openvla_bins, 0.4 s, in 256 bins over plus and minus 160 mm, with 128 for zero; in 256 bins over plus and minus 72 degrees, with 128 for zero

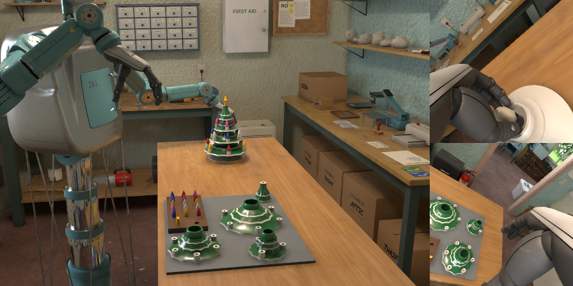R -199 -113 1159, 2 96 27, 97 6 -25, 96, tips 15 -12 123, 21 106 124, 4 106 125. L 55 -68 2198, 0 96 28, -97 7 -23, 26, tips 16 -26 124, 23 -67 125, 6 -67 125. Base. Camera 619, -2 -96 -28

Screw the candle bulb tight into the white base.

128 128 128 128 128 128 255 128 128 128 128 128 128 128 128 128 128 127 129 126 51 106 71 128 128 128 128 127 129 128 128 128 128 128 128
